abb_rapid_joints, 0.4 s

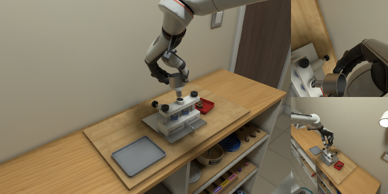R joints -15 -3 110 -47 58 -15, 575 22 226, -6 -54 -84, 94 26 -24, 49, tips 21 28 176, 34 98 178, 9 100 178, -14 60 80, -31 60 73. Torso joints 504. Base. Camera 63 507 577, 70 -49 -52, -59 -81 -4
MoveAbsJ [-14.6,-2.7,109.5,-46.6,58.2,-14.6], vmax, fine, tool0;
g_MoveTo 49.3;
Set_thumb [21.2,28.2,176.4];
Set_index [33.7,97.9,178.0];
Set_middle [8.9,99.7,177.9];
Set_ring [-14.1,60.2,80.0];
Set_little [-31.2,60.0,72.7];
Set_torso [503.6];
Set_base [0.0,0.0,0.0];

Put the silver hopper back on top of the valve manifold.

MoveAbsJ [-15.9,-2.6,111.1,-51.1,58.5,-11.5], vmax, fine, tool0;
g_MoveTo 34.7;
Set_thumb [22.2,43.8,173.6];
Set_index [32.6,90.0,176.2];
Set_middle [8.7,92.0,175.8];
Set_ring [-14.3,60.5,79.9];
Set_little [-30.6,59.9,72.5];
